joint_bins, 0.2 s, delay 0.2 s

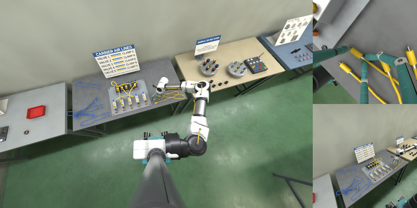R joints 85 25 -118 93 98 -51 126, 537 -23 13, -12 24 -96, 43 -86 -27, 29, tips 0 -47 200, 8 2 200, -8 3 200. Torso joints 503. Base. Head -2 69. Camera 33 -9 1142, 36 -1 -93, -4 -100 0

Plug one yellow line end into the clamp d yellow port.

128 128 128 128 128 128 128 38 128 128 128 126 130 127 128 128 128 128 128 128 128 128 128
